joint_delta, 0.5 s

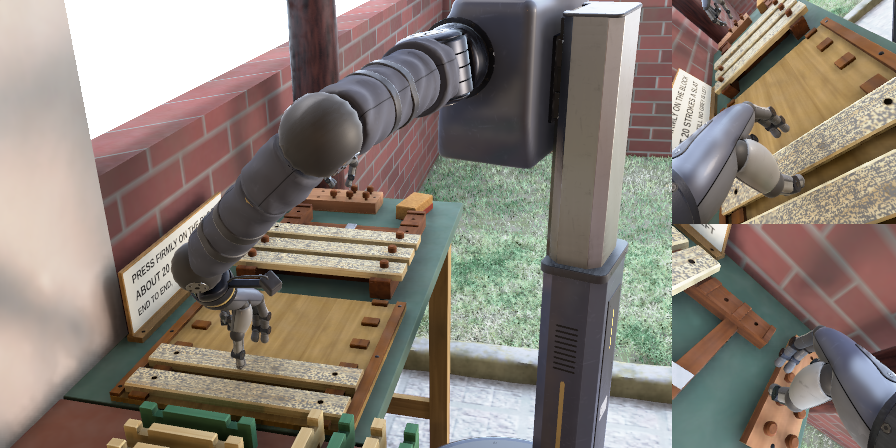R joints 53 53 -78 107 39 -50 44, 528 -190 79, -1 1 -100, 93 37 0, 23, tips 16 28 125, 23 66 125, 6 66 125, -10 40 66, -21 39 59. L joints 81 97 -125 99 135 -45 -107, 284 453 46, 0 0 -100, -28 96 0, 61, tips 15 -8 124, 24 -85 125, 7 -85 125, -10 -40 66, -22 -39 59. Torso joints 774. Base. Camera -424 1211 691, 52 -76 -39, -83 -55 -5

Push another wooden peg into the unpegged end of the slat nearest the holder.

R502478511413510520489501t500500500i500500500m500500500l499500500 L500500500500500500500501t500500500i500500500r500500500l501500500 B500500500
